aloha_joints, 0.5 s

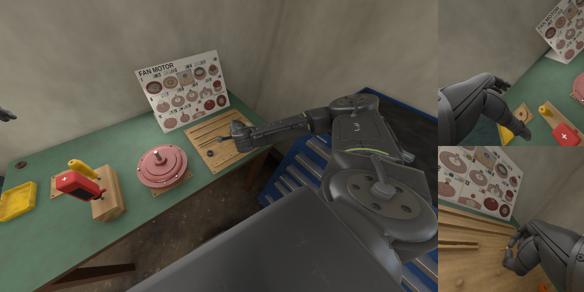R joints 73 64 -108 121 4 -75 120, 509 -299 51, 37 -4 -93, 79 -51 34, 0, tips 14 28 91, 16 45 92, 5 37 58, -8 35 51, -18 34 46. L joints 147 61 -129 114 91 -67 49, 502 270 348, 0 0 -100, -100 0 0, 81, tips 13 10 103, 18 -89 104, 3 -90 105, -11 -90 102, -24 -88 86. Torso joints 713. Base. Camera 119 -34 567, 53 -27 -80, -46 -89 0
[2.566, 1.061, -2.244, 1.984, 1.583, -1.172, 0.863, 1.00, 0.013, 0.010, 0.103, 0.018, -0.089, 0.104, 0.003, -0.090, 0.105, -0.011, -0.090, 0.102, -0.024, -0.088, 0.086, 1.270, 1.125, -1.882, 2.115, 0.070, -1.312, 2.095, 0.00, 0.014, 0.028, 0.091, 0.016, 0.045, 0.092, 0.005, 0.037, 0.058, -0.008, 0.035, 0.051, -0.018, 0.034, 0.046, 0.713, 0.000, 0.000, 0.000]

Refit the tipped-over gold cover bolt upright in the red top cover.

[2.567, 1.061, -2.243, 1.983, 1.584, -1.173, 0.862, 1.00, 0.013, 0.010, 0.103, 0.018, -0.089, 0.104, 0.003, -0.090, 0.105, -0.011, -0.090, 0.102, -0.024, -0.088, 0.086, 1.290, 1.156, -1.967, 2.201, -0.081, -1.292, 1.884, 0.00, 0.015, 0.030, 0.089, 0.016, 0.042, 0.091, 0.005, 0.037, 0.058, -0.008, 0.035, 0.051, -0.018, 0.034, 0.047, 0.712, 0.000, 0.000, 0.000]
